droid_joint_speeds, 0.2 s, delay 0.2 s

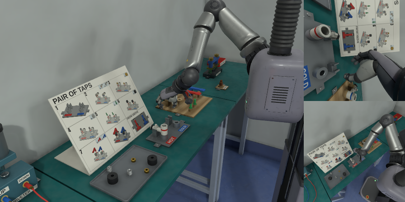R joints 136 30 23 135 -131 -60 97, 432 -172 106, 3 -42 -91, 99 10 -2, 39, tips 13 14 105, 19 65 105, 5 66 105, -9 34 55. Torso joints 767. Base. Camera 228 861 639, 23 -87 -43, -97 -25 -3

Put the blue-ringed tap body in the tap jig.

[0.83, 0.17, -1.32, -0.52, -0.14, 1.77, -0.80, 0.48, 0.000, 0.000, 0.000, 0.000, 0.000, 0.000, 0.000, 0.000, 0.000, 0.000, 0.000, 0.000, -0.002, 0.000, 0.000, 0.00]
